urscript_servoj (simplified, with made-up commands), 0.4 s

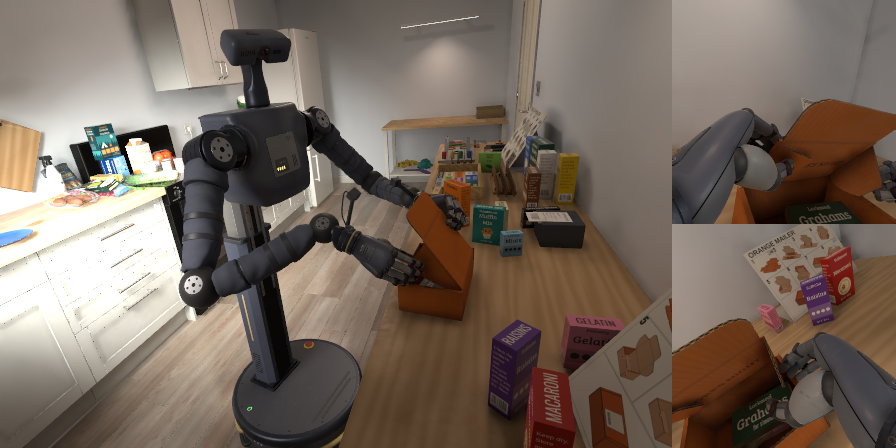R joints 17 36 -37 121 -4 -58 117, 563 -122 984, 56 66 -51, 77 -64 1, 37, tips 15 20 125, 19 72 126, 4 73 125, -12 74 121, -27 76 109. L joints 24 34 -43 103 -7 -8 95, 587 41 1013, 38 -84 -39, -82 -11 -57, 2, tips 14 -42 122, 20 -58 125, 5 -59 124, -12 -61 121, -27 -60 109. Torso joints 745. Base. Camera 842 -834 1401, -52 77 -38, 85 52 -10
right: servoj([0.2942, 0.6198, -0.6420, 2.1152, -0.0670, -1.0125, 2.0363])
right: rq_move(156)
right: set_thumb([0.015, 0.020, 0.125])
right: set_index([0.019, 0.072, 0.126])
right: set_middle([0.004, 0.073, 0.125])
right: set_ring([-0.012, 0.074, 0.121])
right: set_little([-0.027, 0.076, 0.109])
left: servoj([0.4240, 0.6018, -0.7505, 1.7995, -0.1301, -0.1345, 1.6599])
left: rq_move(250)
left: set_thumb([0.014, -0.042, 0.122])
left: set_index([0.020, -0.058, 0.125])
left: set_middle([0.005, -0.059, 0.124])
left: set_ring([-0.012, -0.061, 0.121])
left: set_little([-0.027, -0.060, 0.109])
set_torso([0.745])
set_base([0.000, 0.000, 0.0000])

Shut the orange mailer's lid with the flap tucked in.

right: servoj([0.2306, 0.7964, -0.5525, 2.1610, 0.0427, -0.9187, 2.0647])
right: rq_move(193)
right: set_thumb([0.015, 0.031, 0.123])
right: set_index([0.021, 0.066, 0.125])
right: set_middle([0.004, 0.070, 0.125])
right: set_ring([-0.012, 0.067, 0.121])
right: set_little([-0.027, 0.069, 0.109])
left: servoj([0.2926, 0.5069, -0.6368, 1.7542, -0.2558, 0.0044, 1.5701])
left: rq_move(253)
left: set_thumb([0.015, -0.059, 0.115])
left: set_index([0.020, -0.045, 0.120])
left: set_middle([0.005, -0.050, 0.120])
left: set_ring([-0.013, -0.058, 0.120])
